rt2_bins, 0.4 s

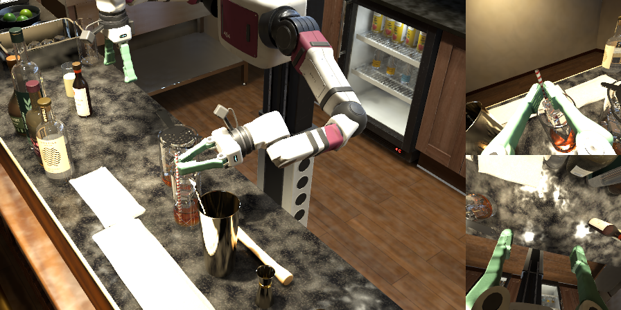R 518 54 238, 0 0 -100, 0 -100 0, 100. L 562 414 178, 96 -21 -18, -21 -98 1, 3. Camera 1030 1240 904, -47 -65 -59, -81 59 0

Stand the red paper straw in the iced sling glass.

0 128 128 128 128 128 128 0 128 128 128 128 128 128 209
